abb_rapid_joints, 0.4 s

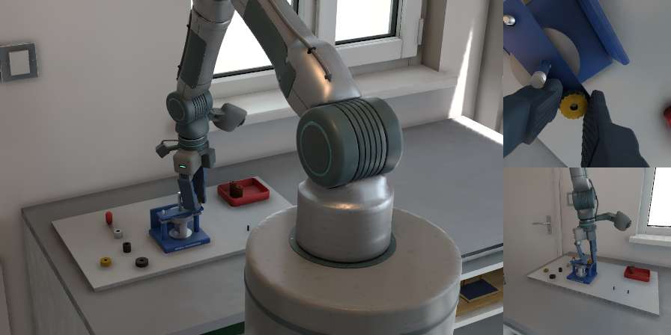R joints -2 56 98 -18 22 158, 616 -9 105, 9 -11 -99, 64 -75 14, 24. Torso joints 370. Base. Camera -915 680 977, 80 -43 -43, -47 -88 1
MoveAbsJ [-1.8,55.9,97.9,-17.6,21.7,157.5], vmax, fine, tool0;
g_MoveTo 23.9;
Set_torso [370.3];
Set_base [0.0,0.0,0.0];

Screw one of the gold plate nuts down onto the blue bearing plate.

MoveAbsJ [-0.7,55.5,98.8,-9.2,18.0,118.6], vmax, fine, tool0;
g_MoveTo 32.2;
Set_base [0.2,0.1,0.0];
